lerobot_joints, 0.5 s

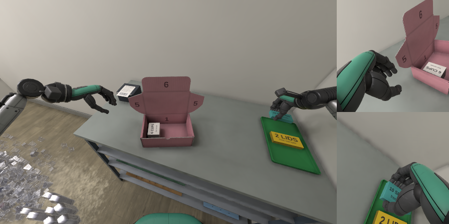R joints 18 58 -2 91 42 -66 24, 534 -507 114, 4 -2 -100, 94 -35 5, 40, tips 15 17 124, 21 72 126, 4 72 125, -12 72 122, -27 68 109. L joints 17 55 -3 108 89 -62 -9, 493 246 190, 4 -42 -91, -84 47 -26, 28, tips 15 -25 125, 21 -68 125, 4 -69 126, -12 -69 122, -27 -71 109. Torso joints 294. Base. Head 0 40. Camera 117 0 532, 71 0 -70, 1 -100 0
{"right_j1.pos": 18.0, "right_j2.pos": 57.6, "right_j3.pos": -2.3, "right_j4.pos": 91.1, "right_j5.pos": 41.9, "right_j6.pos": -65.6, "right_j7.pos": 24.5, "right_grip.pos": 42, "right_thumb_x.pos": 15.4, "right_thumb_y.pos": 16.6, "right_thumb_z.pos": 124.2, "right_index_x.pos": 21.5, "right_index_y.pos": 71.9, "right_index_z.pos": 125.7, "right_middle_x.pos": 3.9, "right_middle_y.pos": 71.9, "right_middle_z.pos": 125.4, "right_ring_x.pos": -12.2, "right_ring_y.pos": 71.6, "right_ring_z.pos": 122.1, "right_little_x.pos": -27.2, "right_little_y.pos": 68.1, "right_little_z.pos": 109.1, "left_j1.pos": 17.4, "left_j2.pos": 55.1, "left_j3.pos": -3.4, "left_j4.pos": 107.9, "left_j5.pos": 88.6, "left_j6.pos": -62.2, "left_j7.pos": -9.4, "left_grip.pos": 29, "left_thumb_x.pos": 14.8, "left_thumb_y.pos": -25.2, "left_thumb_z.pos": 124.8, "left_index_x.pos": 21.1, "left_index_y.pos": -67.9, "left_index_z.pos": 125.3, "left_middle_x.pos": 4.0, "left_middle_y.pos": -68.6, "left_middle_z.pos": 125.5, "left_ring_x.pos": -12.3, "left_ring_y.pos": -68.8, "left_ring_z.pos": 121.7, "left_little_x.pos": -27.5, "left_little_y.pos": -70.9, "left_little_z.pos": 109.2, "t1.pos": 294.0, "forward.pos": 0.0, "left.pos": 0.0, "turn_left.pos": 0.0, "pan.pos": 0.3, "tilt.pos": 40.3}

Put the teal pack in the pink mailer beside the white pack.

{"right_j1.pos": 11.2, "right_j2.pos": 56.5, "right_j3.pos": -4.2, "right_j4.pos": 111.3, "right_j5.pos": 38.3, "right_j6.pos": -71.3, "right_j7.pos": 33.2, "right_grip.pos": 27, "right_thumb_x.pos": 13.4, "right_thumb_y.pos": 29.6, "right_thumb_z.pos": 122.2, "right_index_x.pos": 21.3, "right_index_y.pos": 65.2, "right_index_z.pos": 124.6, "right_middle_x.pos": 4.0, "right_middle_y.pos": 68.6, "right_middle_z.pos": 124.7, "right_ring_x.pos": -12.7, "right_ring_y.pos": 68.8, "right_ring_z.pos": 121.0, "right_little_x.pos": -27.2, "right_little_y.pos": 68.0, "right_little_z.pos": 109.1, "left_j1.pos": 17.3, "left_j2.pos": 55.1, "left_j3.pos": -3.4, "left_j4.pos": 107.9, "left_j5.pos": 88.6, "left_j6.pos": -62.2, "left_j7.pos": -9.4, "left_grip.pos": 30, "left_thumb_x.pos": 14.9, "left_thumb_y.pos": -25.3, "left_thumb_z.pos": 124.9, "left_index_x.pos": 20.9, "left_index_y.pos": -67.7, "left_index_z.pos": 125.4, "left_middle_x.pos": 4.1, "left_middle_y.pos": -68.9, "left_middle_z.pos": 125.5, "left_ring_x.pos": -12.3, "left_ring_y.pos": -68.8, "left_ring_z.pos": 121.7, "left_little_x.pos": -27.2, "left_little_y.pos": -70.3, "left_little_z.pos": 109.0, "t1.pos": 294.3, "forward.pos": 0.0, "left.pos": 0.0, "turn_left.pos": 0.0, "pan.pos": 0.5, "tilt.pos": 40.3}
